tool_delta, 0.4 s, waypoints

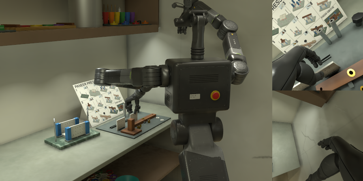R 304 107 2054, 0 100 0, -18 0 98, 96, tips 15 -12 123, 21 106 124, 4 106 125, -13 107 122, -28 104 102. L -26 606 1895, 0 100 0, 81 0 -58, 17, tips 15 -31 124, 24 -62 125, 7 -63 125, -10 -41 66, -21 -39 59. Base. Camera 1515, 0 24 97, 100 1 0

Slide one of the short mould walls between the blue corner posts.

R500501500500500500500 L500500518500500500490t500495500i500505500m500504500l500500500 B500500500
